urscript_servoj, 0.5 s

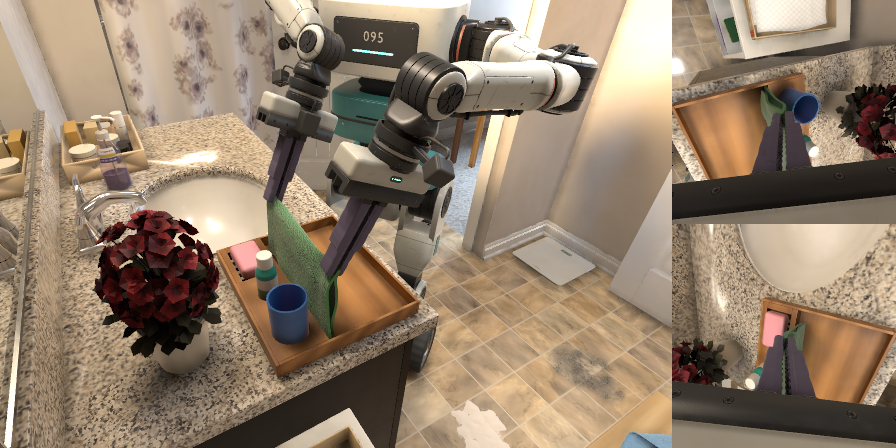R joints 128 -5 -129 84 -72 61 17, 549 -3 136, 42 -15 -89, -76 47 -44, 5. L joints 93 32 -83 61 -85 74 -96, 672 188 144, 30 -31 -90, 77 -48 42, 5. Torso joints 395. Base. Camera 1049 395 514, -72 -39 -57, -48 88 0
servoj([2.2256, -0.0887, -2.2489, 1.4626, -1.2545, 1.0712, 0.3041]) # right
rq_move(245) # right
servoj([1.6179, 0.5653, -1.4455, 1.0589, -1.4768, 1.2925, -1.6690]) # left
rq_move(244) # left
set_torso([0.395])
set_base([0.000, 0.000, 0.0000])

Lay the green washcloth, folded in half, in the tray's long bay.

servoj([2.1302, -0.1421, -2.1778, 1.5794, -1.4986, 1.1400, 0.5889]) # right
rq_move(242) # right
servoj([1.5045, 0.7861, -1.4532, 1.3734, -1.5335, 1.1089, -1.5933]) # left
rq_move(241) # left
set_base([0.000, 0.000, 0.0005])
